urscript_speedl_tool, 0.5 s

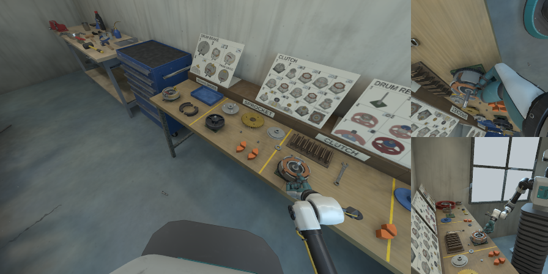R 413 618 303, 22 12 97, -8 99 -11, 0, tips 16 39 124, 17 52 125, 6 45 63, -10 43 56, -22 42 51. Base. Camera 678, 0 75 66, 100 0 0

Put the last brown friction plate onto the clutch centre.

speedl(in_tool([0.000, -0.007, -0.011, 0.00, 0.00, 0.00]), a=5)
rq_move(249)
set_thumb([-0.004, -0.037, 0.009])
set_index([-0.005, 0.037, 0.010])
set_middle([0.000, 0.000, 0.000])
set_ring([0.000, 0.000, 0.000])
set_little([0.000, 0.000, 0.000])
set_base([0.000, 0.000, 0.000])
